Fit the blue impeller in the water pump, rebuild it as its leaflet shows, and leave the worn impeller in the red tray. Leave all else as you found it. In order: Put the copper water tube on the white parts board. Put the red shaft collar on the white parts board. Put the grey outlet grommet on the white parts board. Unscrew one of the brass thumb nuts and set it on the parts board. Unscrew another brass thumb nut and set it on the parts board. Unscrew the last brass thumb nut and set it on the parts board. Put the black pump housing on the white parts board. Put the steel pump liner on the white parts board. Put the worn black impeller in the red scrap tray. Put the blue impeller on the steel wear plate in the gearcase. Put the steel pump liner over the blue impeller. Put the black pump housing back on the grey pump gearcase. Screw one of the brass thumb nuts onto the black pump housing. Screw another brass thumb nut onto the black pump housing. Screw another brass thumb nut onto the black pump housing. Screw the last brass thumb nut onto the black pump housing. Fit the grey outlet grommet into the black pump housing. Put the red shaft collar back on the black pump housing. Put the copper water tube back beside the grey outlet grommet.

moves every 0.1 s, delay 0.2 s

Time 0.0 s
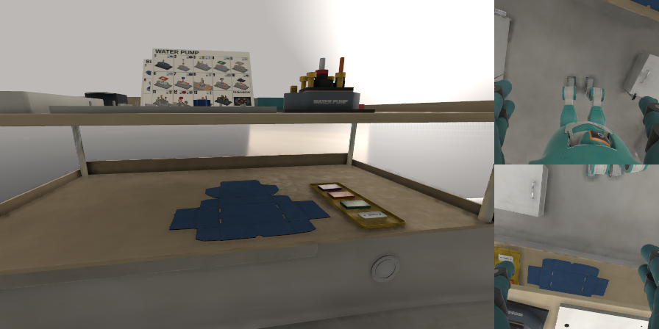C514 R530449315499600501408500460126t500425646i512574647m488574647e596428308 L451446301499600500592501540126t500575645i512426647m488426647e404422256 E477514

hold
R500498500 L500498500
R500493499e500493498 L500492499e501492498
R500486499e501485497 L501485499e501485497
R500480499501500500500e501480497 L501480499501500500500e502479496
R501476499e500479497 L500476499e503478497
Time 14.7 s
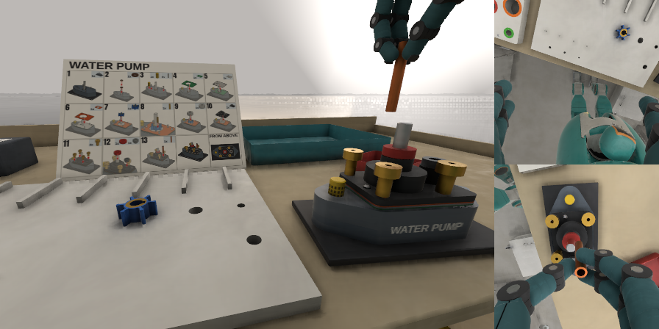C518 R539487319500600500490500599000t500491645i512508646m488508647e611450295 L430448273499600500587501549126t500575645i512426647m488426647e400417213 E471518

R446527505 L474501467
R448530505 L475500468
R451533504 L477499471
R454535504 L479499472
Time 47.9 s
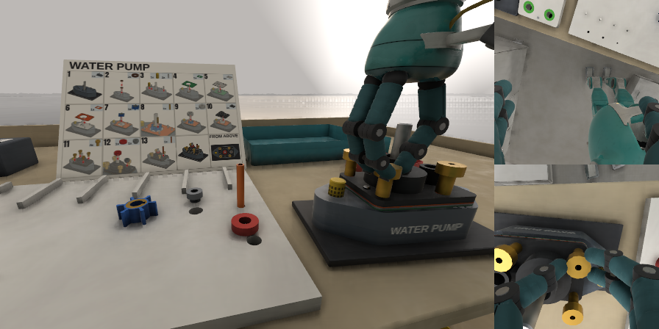C518 R537518306500600500401500489019t500481645i512517646m488519646e611460298 L407448244500600499587501549126t500575645i512426647m488426647e386425182 E471518

R500500499500558500500
R500500499500558500500
R499500499500558499500
R499499499500558499500m500498499
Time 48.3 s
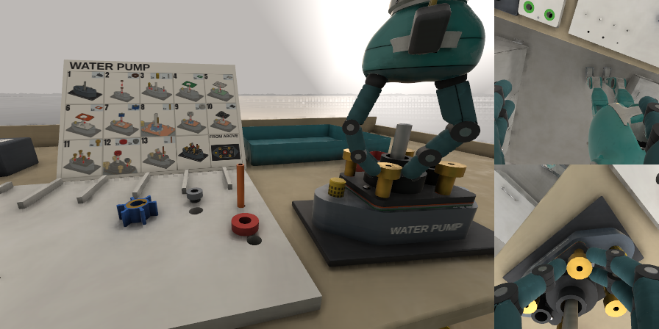C518 R537518306500600500419500559021t500481645i512518646m488520646e611459298 L407448244500600499587501549126t500575645i512426647m488426647e386425182 E471518

R500499500501558500500m500497499
R500500500501554500500
R500500500500534500500e498497500
hold
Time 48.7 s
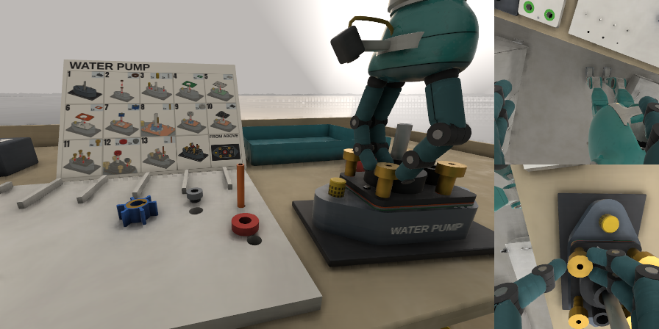C518 R536518306500600500493500600021t500481645i512519646m488519645e611459298 L407448244500600499587501549126t500575645i512426647m488426647e386425182 E471518

R500500499500502500500
Rm500498500
hold
Rt500503501i500501501m500501501
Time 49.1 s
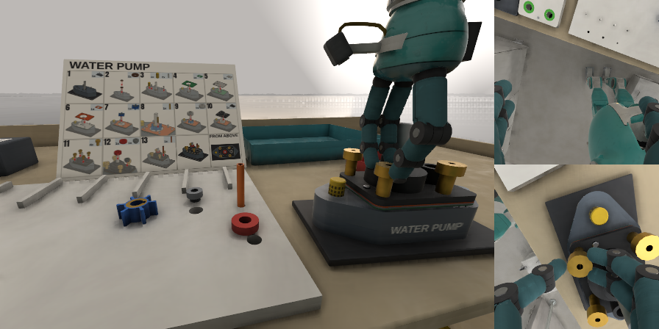C518 R536518306500600500514500599021t500481645i512519646m488519646e611458298 L407448244500600499587501549126t500575645i512426647m488426647e386425182 E471518

R501501500500499500500t500501500i500499500m500500501
R501501500500498500500t500506498i500495499m500496499
R500500500500497500500t500511495i500490497m500491497
R500500499500495500500t500509496i500491497m500493497
R500500499500484500500t500509497i500490497m500492498
